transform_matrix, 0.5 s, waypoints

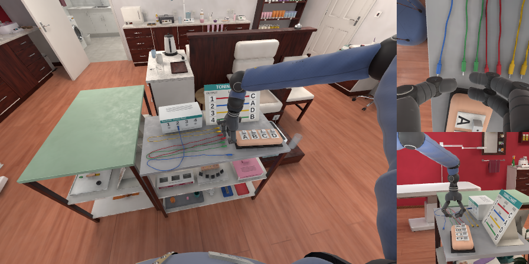R 732 -192 83, 0 1 -100, 99 16 0, 19, tips 0 -21 158, 15 20 160, -15 20 160. Base. Camera 139 -7 745, 70 -1 -71, -2 -100 0
matrix: -0.161 0.987 -0.004 0.732 0.987 0.161 0.007 -0.192 0.008 -0.002 -1.000 0.083; gripper: 0.019; thumb: 0.000 -0.021 0.158; index: 0.015 0.020 0.160; middle: -0.015 0.020 0.160
base: 0.000 0.000 0.000

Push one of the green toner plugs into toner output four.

matrix: -0.169 0.983 0.070 0.728 0.986 0.168 0.011 -0.177 -0.001 0.071 -0.997 0.042; thumb: 0.000 -0.021 0.159; index: 0.015 0.020 0.161
